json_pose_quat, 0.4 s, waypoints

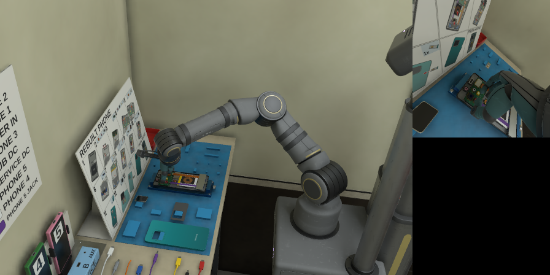R 536 -33 45, 13 15 -98, -5 -99 -15, 7, tips 14 26 90, 15 53 92, 6 37 62. Base. Camera 265 979 928, 12 -81 -57, -99 -16 3
{"arm": {"position": [0.536, -0.033, 0.045], "rotation": [0.076, -0.995, 0.027, -0.062], "gripper": 0.007, "thumb": [0.014, 0.026, 0.090], "index": [0.015, 0.053, 0.092], "middle": [0.006, 0.037, 0.062]}, "base": [0.000, 0.000, 0.000]}

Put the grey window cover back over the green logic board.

{"arm": {"position": [0.523, -0.015, 0.045], "gripper": 0.025, "thumb": [0.013, 0.013, 0.091], "index": [0.013, 0.065, 0.091], "middle": [0.006, 0.037, 0.061]}}
